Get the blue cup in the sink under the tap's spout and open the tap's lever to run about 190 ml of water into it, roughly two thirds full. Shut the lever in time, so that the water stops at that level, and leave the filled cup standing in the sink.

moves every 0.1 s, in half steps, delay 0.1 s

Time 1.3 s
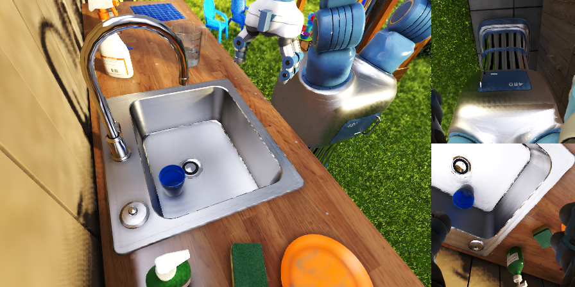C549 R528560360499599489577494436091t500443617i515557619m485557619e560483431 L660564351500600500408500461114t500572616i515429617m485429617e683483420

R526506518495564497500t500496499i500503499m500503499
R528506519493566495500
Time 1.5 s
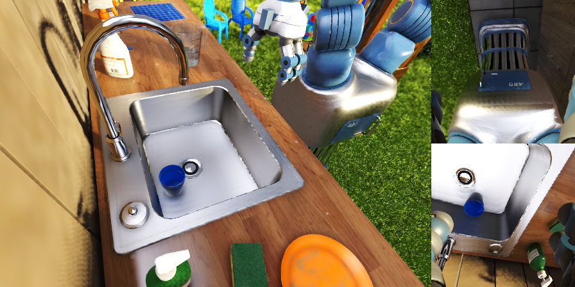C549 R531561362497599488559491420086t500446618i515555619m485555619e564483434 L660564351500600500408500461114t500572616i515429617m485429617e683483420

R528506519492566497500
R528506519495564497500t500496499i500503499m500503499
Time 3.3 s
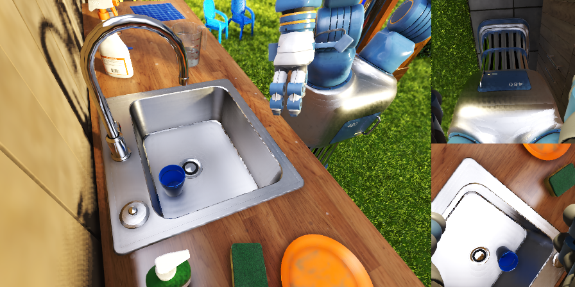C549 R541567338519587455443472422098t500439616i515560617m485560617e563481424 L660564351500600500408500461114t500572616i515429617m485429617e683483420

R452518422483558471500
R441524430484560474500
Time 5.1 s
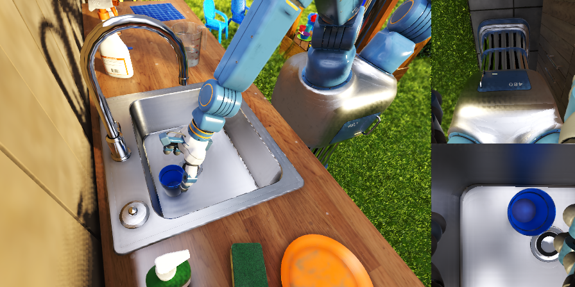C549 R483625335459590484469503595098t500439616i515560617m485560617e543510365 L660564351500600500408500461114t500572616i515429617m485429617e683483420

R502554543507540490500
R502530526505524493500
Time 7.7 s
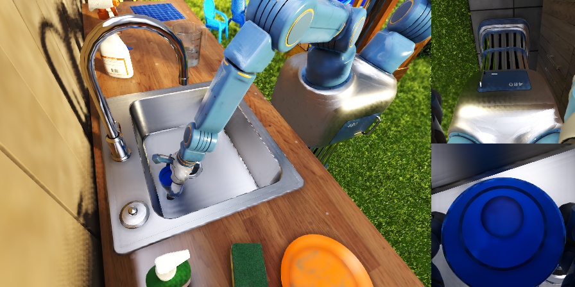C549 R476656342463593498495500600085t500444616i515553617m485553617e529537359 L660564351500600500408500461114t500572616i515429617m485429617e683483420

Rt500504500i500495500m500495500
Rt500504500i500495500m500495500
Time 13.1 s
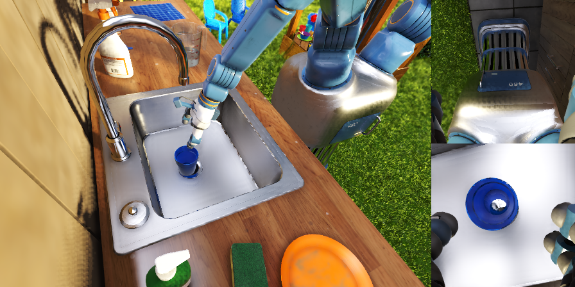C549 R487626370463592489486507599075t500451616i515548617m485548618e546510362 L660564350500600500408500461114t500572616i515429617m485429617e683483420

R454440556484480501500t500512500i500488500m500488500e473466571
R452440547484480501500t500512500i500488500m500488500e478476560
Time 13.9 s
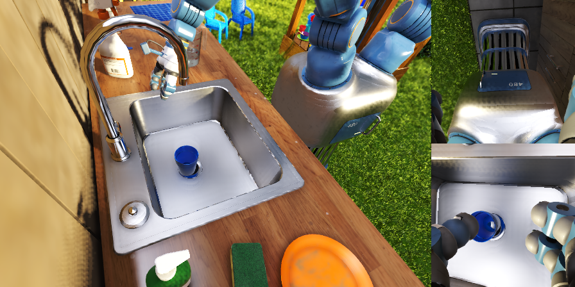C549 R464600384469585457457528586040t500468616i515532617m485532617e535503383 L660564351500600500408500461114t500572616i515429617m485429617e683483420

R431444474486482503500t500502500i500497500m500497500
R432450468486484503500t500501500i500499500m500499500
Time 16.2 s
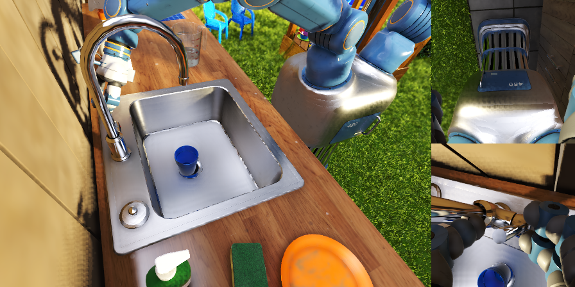C549 R435597359476578442443537573030t500473616i515526617m485526617e520527379 L660564351500600500408500461114t500572616i515429617m485429617e683483420

Rt500505500i500495500m500495500
Rt500506500i500495500m500494500
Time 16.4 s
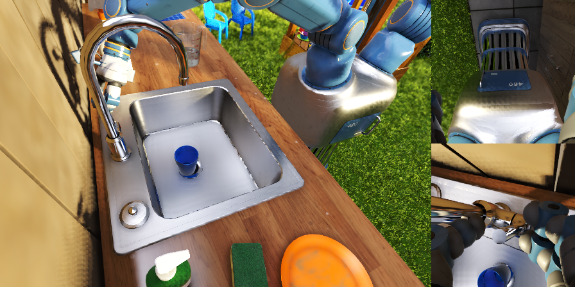C549 R435597359476578442443537573029t500474616i515525618m485526618e520527379 L660564351500600500408500461114t500572616i515429617m485429617e683483420

Rt500505500i500494500m500494500
Rt500506500i500494500m500494500
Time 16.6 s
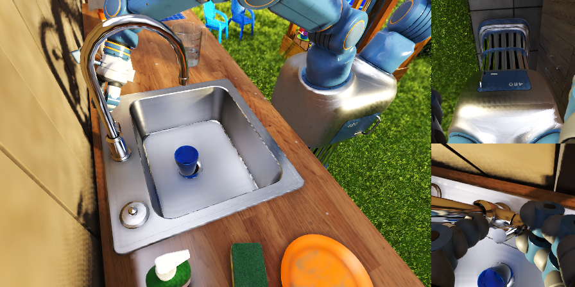C549 R435597359476578442443537573023t500477616i515522618m485522618e520527379 L660564351500600500408500461114t500572616i515429617m485429617e683483420

Rt500506500i500494500m500498500
Rt500506499i500494499m500500499
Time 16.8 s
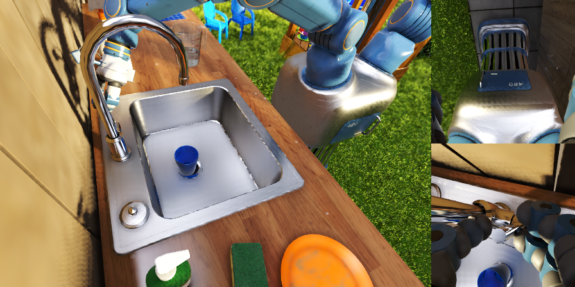C549 R435597359476578442443537573017t500480616i515520618m485521618e520527379 L660564351500600500408500461114t500572616i515429617m485429617e683483420

Rt500506500i500494500m500500499
Rt500506500i500493502
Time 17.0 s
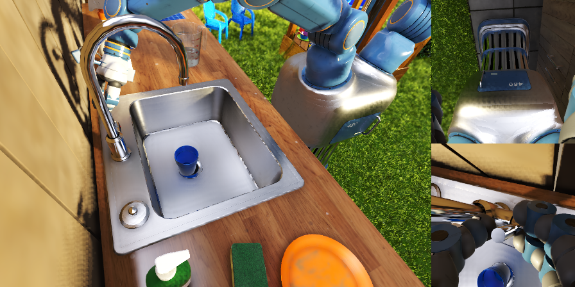C549 R435597359476578442443537573013t500483616i515517618m485521618e520527379 L660564351500600500408500461114t500572616i515429617m485429617e683483420

Rt500505500i500493503
Rt500506500i500492501
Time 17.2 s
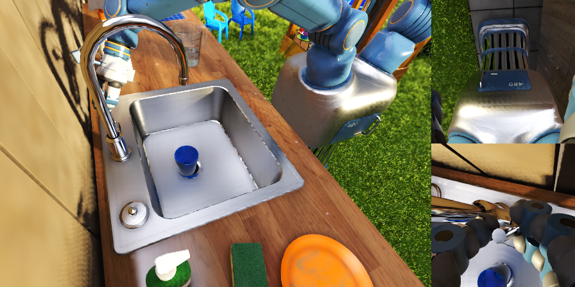C549 R435597359476578442443537573009t500486616i515514620m485521618e520527379 L660564351500600500408500461114t500572616i515429617m485429617e683483420

Rt500505500i500493499
Rt500502499i500497498m500498499
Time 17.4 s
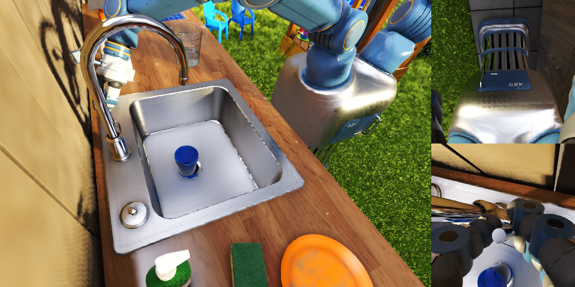C549 R436597359476578442443537573005t500489616i515511621m485521618e520527379 L660564351500600500408500461114t500572616i515429617m485429617e683483420

Rt500503497i500496497m500495498
Rt500506495i500496497m500493497
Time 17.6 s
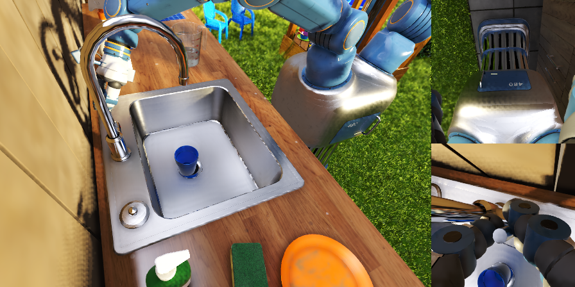C549 R436597359476578442443537573003t500489617i516508620m485521618e520526379 L660564351500600500408500461114t500572616i515429617m485429617e683483420

Ri500496497
R502498501t500504497i500499500m500495498
R509498504t500505497i500499501m500494498
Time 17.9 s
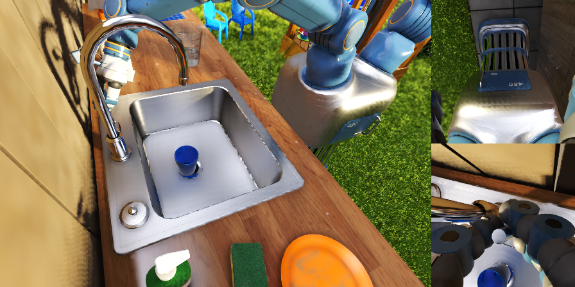C549 R435597359476578442443537573001t500490616i516506618m485521617e520527379 L660564351500600500408500461114t500572616i515429617m485429617e683483420

R520500509498500499500i499499500m500493497
R528502512t500506496i498495498m500492496
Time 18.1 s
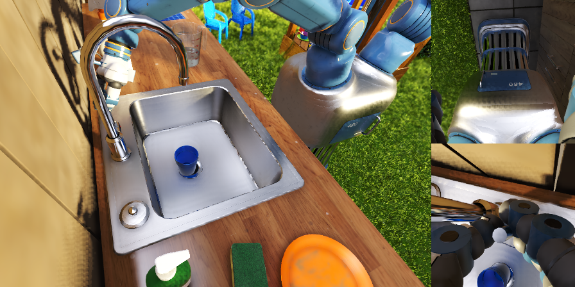C549 R436597359476578442443537574001t500490615i517507619m485521618e520526379 L660564351500600500408500461114t500572616i515429617m485429617e683483420

R530506513t500507495i497493496m499491496
R526506511t500508495i496492496m500493497
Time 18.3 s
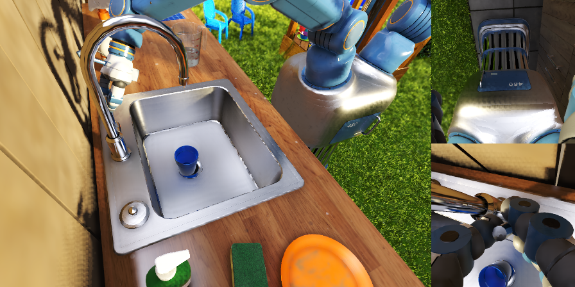C549 R439597360476578442443538573000t500490615i518507619m485519617e521524379 L660564351500600500408500461114t500572616i515429617m485429617e683483420

R520508509i495492496
R513504506
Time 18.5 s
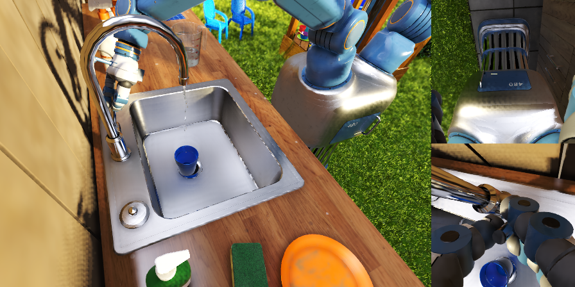C549 R441598361476577442443538573000t500491614i519506619m485514615e523522379 L660564351500600500408500461114t500572616i515429617m485429617e683483420

Ri494492496
Ri493491495
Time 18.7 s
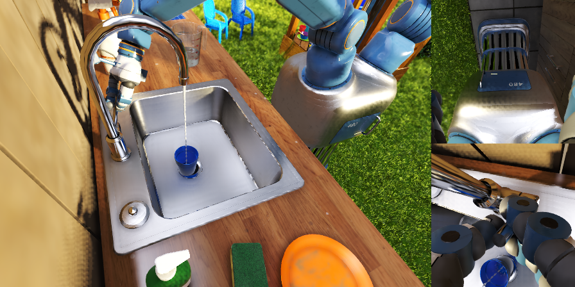C549 R443598362476577441443538573000t500491614i519507619m485512614e523521379 L660564351500600500408500461114t500572616i515429617m485429617e683483420

hold
hold
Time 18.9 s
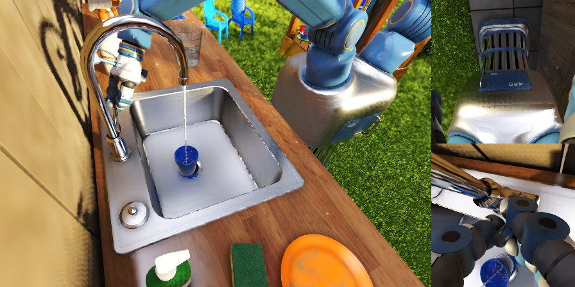C549 R443598362476577441443538573000t500491614i519507619m485512614e523521379 L660564351500600500408500461114t500572616i515429617m485429617e683483420

hold
Rt500507495i496494497
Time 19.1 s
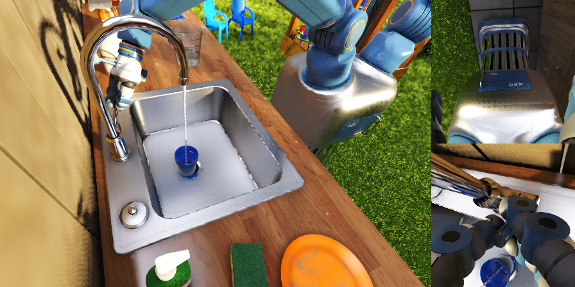C549 R443598362476577441443538573000t500491615i519506619m485512614e523521379 L660564351500600500408500461114t500572616i515429617m485429617e683483420

hold
hold
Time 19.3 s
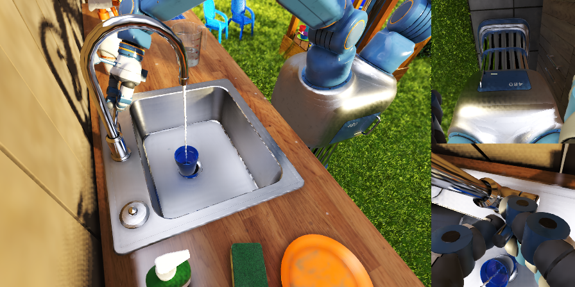C549 R443598362476577441443538573000t500491614i519506619m485512614e523521379 L660564351500600500408500461114t500572616i515429617m485429617e683483420

hold
hold
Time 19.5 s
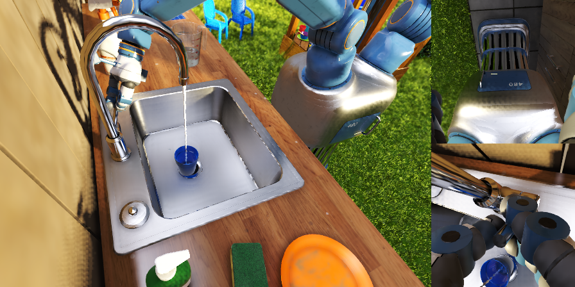C549 R443598362476577441443538573000t500492614i520507619m485512614e523521379 L660564351500600500408500461114t500572616i515429617m485429617e683483420

hold
hold
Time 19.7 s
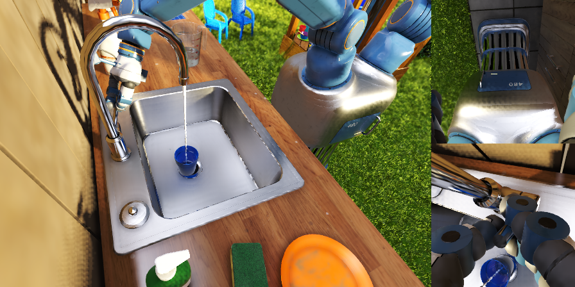C549 R443598362476577441443538573000t500492614i520506619m485512614e523521379 L660564351500600500408500461114t500572616i515429617m485429617e683483420

hold
hold
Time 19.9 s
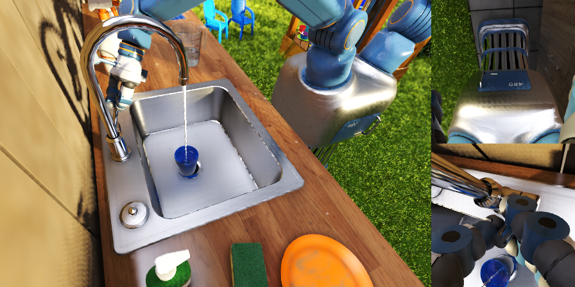C549 R443598362476577441443538573000t500492614i520506619m485512614e523521379 L660564351500600500408500461114t500572616i515429617m485429617e683483420

hold
hold
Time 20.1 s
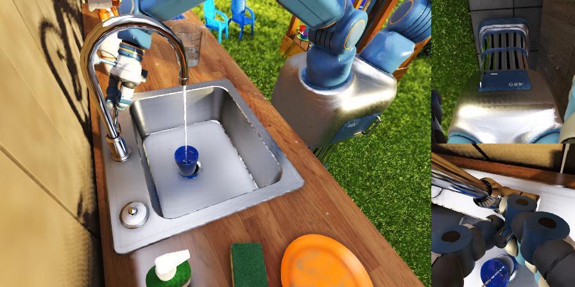C549 R443598362476577441443538573000t500492614i520506619m485512614e523521379 L660564351500600500408500461114t500572616i515429617m485429617e683483420

hold
hold
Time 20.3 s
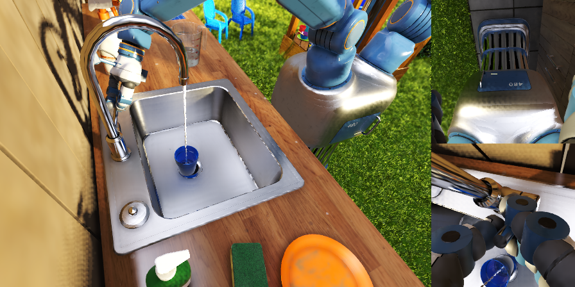C549 R443598362476577441443538573000t500492614i520506619m485512614e523521379 L660564351500600500408500461114t500572616i515429617m485429617e683483420

hold
hold
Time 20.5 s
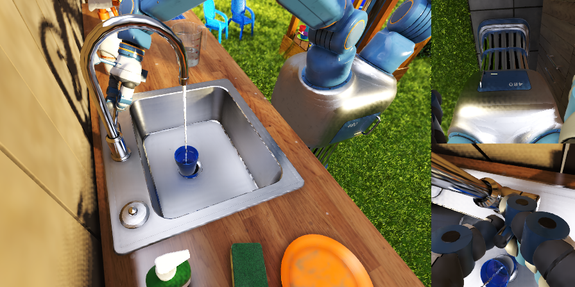C549 R443598362476578441443538573000t500492614i520506619m485512614e523521379 L660564351500600500408500461114t500572616i515429617m485429617e683483420

hold
hold
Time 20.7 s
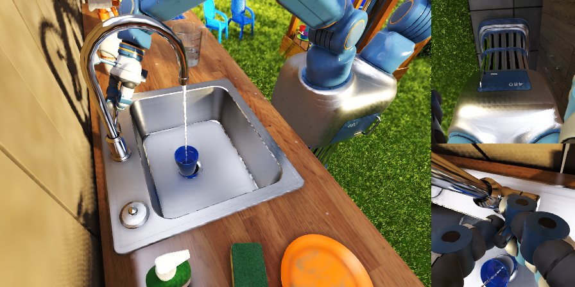C549 R443598362476578441443538573000t500492614i520506619m485512614e523521379 L660564351500600500408500461114t500572616i515429617m485429617e683483420

hold
hold
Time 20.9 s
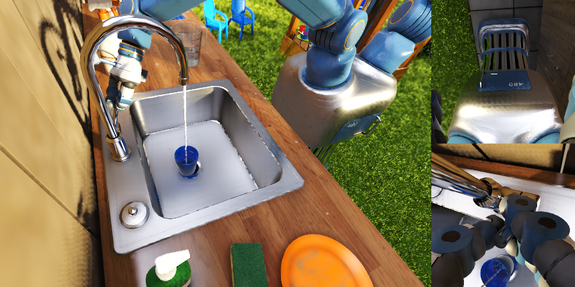C549 R443598362476578441443538573000t500492614i520506619m485512614e523521379 L660564351500600500408500461114t500572616i515429617m485429617e683483420

hold
hold
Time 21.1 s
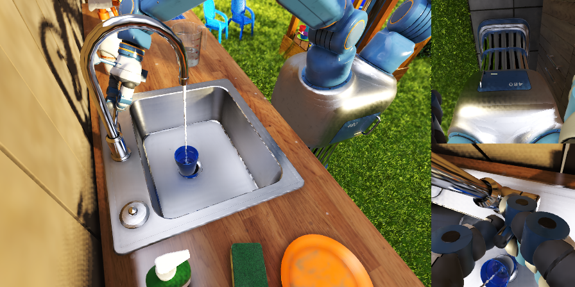C549 R443598362476578441443538573000t500492614i520506619m485512614e523521379 L660564351500600500408500461114t500572616i515429617m485429617e683483420

hold
hold
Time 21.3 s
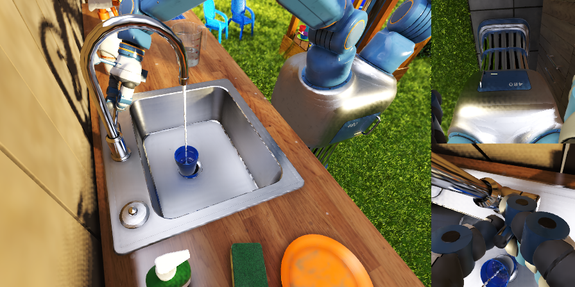C549 R443598362476578441443538573000t500492614i520506619m485512614e523521379 L660564351500600500408500461114t500572616i515429617m485429617e683483420

hold
hold
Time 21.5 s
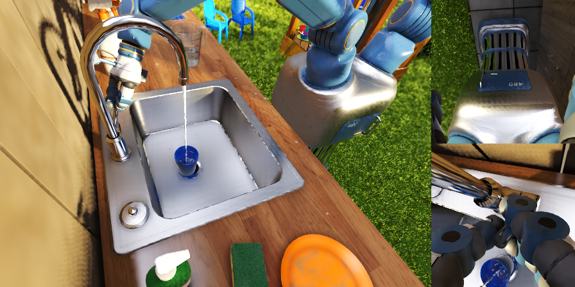C549 R443598362476578441443538573000t500492614i520506619m485512614e523521379 L660564351500600500408500461114t500572616i515429617m485429617e683483420

hold
hold
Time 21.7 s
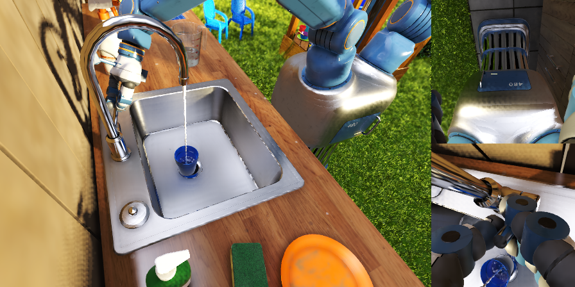C549 R443598362476578441443538573000t500492614i520506619m485512614e523521379 L660564351500600500408500461114t500572616i515429617m485429617e683483420

hold
hold
